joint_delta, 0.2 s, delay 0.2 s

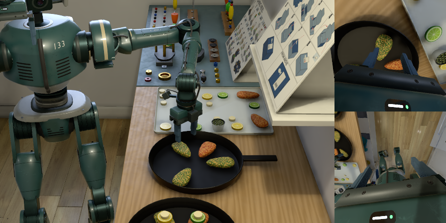R joints 158 15 -117 76 -27 105 -126, 346 -67 475, 0 0 -100, 0 -100 0, 110. L joints 42 95 -52 114 89 -79 -134, 337 453 62, 1 0 -100, -43 90 0, 61. Torso joints 393. Base. Camera 1650 70 1014, -82 20 -53, 24 97 -1

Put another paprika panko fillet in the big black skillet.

L510539478464529520610500 B500500500
